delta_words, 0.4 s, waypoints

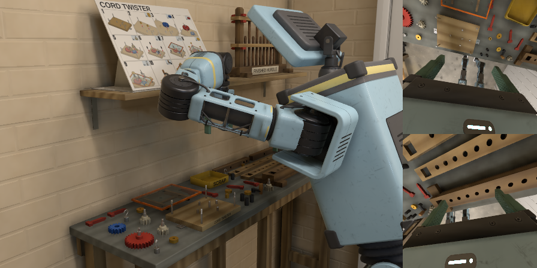R 351 425 1712, -8 99 -11, 71 13 69, 110. L 55 253 1314, 0 100 0, 62 0 78, 110. Base. Camera 540, 0 21 98, 100 1 0

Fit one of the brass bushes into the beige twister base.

R left 23 down 9 tipaway 7 ccw 7 tipright 5 L down 1 tipaway 0 B500500500
